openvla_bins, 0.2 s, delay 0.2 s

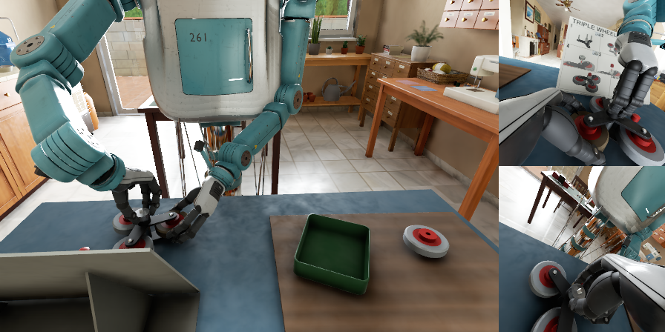R -229 100 572, 1 87 49, 40 -45 80, 22, tips 14 28 124, 24 66 126, 6 64 126. L -171 131 614, -79 60 9, -26 -47 85, 73, tips 15 1 126, 24 -86 126, 6 -88 126. Base. Camera 437, -1 -88 -48

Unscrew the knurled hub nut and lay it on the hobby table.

128 129 128 128 140 134 23 128 119 130 129 134 130 128 133 130 128 128 128 128 128 128 155 128 128 128 128 128 128 128 128 128 128 128 128
